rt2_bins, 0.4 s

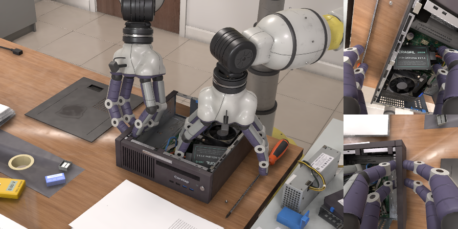R 1001 116 81, 30 22 -93, 11 -98 -19, 10, tips 29 -19 234, 29 16 232, -29 20 233, -29 -7 232. L 919 353 44, -6 -4 -100, 48 -88 1, 202, tips 29 115 235, 29 -115 234, -29 -116 235, -29 115 235. Camera 1924 924 930, -67 -50 -55, -61 79 2

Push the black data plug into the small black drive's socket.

0 128 128 128 128 128 128 255 128 128 128 128 128 128 128 128 128 128 128 128 133 133 130 127 128 114 1 128 128 128 128 128 128 128 128 128 128 128 128
